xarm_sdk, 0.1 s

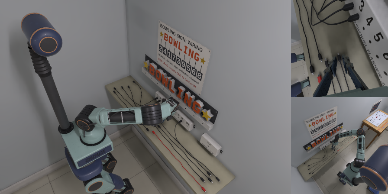R 513 -15 25, 2 36 -93, 100 -8 0, 22. Base. Camera -145 -784 1205, 41 60 -68, 83 -56 1
arm.set_servo_cartesian([513.1, -14.6, 25.0, -179.8, -20.9, 85.6])
arm.set_gripper_position(136)
base.move(0.0, 0.0, 0.0)

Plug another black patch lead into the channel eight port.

arm.set_servo_cartesian([514.5, -10.7, 21.0, -179.8, -20.9, 85.6])
arm.set_gripper_position(132)
